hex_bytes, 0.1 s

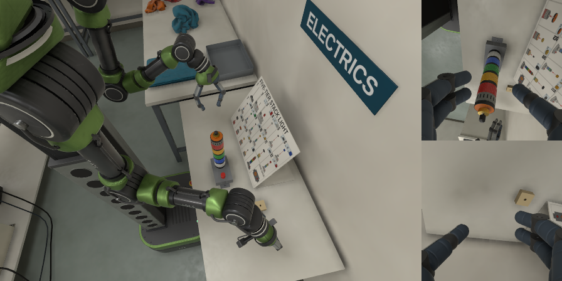R 116 776 159, 26 94 22, -53 -5 85, 56, tips 0 -37 145, 12 37 147, -12 36 147. L -63 644 611, 1 92 -39, 97 9 24, 50, tips 0 34 145, 12 -33 147, -12 -33 146. Base. Camera 947, -8 83 56, 100 9 0

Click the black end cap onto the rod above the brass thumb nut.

done
